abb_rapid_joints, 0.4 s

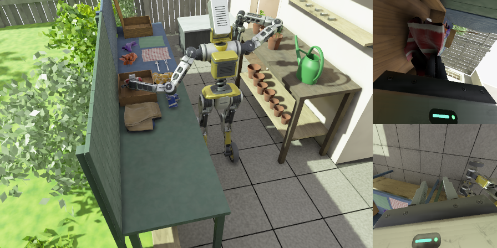R joints 135 63 -111 123 -76 88 -53, 385 -251 1135, 26 -1 -97, -91 -34 -24, 40. L joints 137 145 -108 76 117 -65 13, 210 678 946, 94 2 -35, 35 1 94, 4. Torso joints 440. Base. Camera -1727 569 2112, 74 -12 -66, -19 -98 -3
T_ROB_R: MoveAbsJ [135.3,63.2,-111.2,122.6,-75.8,88.5,-53.2], vmax, fine, tool0;
T_ROB_R: g_MoveTo 40.1;
T_ROB_L: MoveAbsJ [137.4,144.7,-108.2,76.3,117.0,-64.6,13.4], vmax, fine, tool0;
T_ROB_L: g_MoveTo 3.7;
Set_torso [439.8];
Set_base [0.0,0.0,0.0];

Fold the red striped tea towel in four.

T_ROB_L: MoveAbsJ [134.8,146.8,-105.9,75.0,119.6,-67.6,10.0], vmax, fine, tool0;
T_ROB_L: g_MoveTo 6.1;
Set_base [-0.1,0.0,0.0];
